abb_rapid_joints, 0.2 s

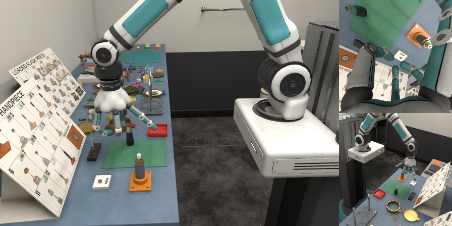R joints 0 20 110 -1 50 -72, 553 3 143, 0 -1 -100, 30 96 -1, 21, tips 0 -19 133, 112 -36 129, 11 15 133, -11 15 133, -113 -36 129. Torso joints 695. Base. Camera 392 720 558, -1 -90 -44, -100 1 -1
MoveAbsJ [-0.4,20.5,110.1,-0.7,49.5,-71.9], vmax, fine, tool0;
g_MoveTo 21.4;
Set_thumb [0.0,-18.6,132.7];
Set_index [112.5,-36.5,129.4];
Set_middle [11.0,15.1,132.6];
Set_ring [-11.2,15.2,132.9];
Set_little [-113.0,-36.4,129.1];
Set_torso [694.8];
Set_base [0.0,0.0,0.0];

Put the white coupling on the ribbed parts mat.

MoveAbsJ [-4.5,16.3,117.4,0.1,46.6,-77.3], vmax, fine, tool0;
g_MoveTo 21.5;
Set_index [112.6,-36.5,129.3];
Set_middle [11.5,15.2,132.9];
Set_ring [-11.2,15.1,133.0];
Set_little [-113.1,-36.4,129.3];
Set_base [0.0,0.1,0.0];
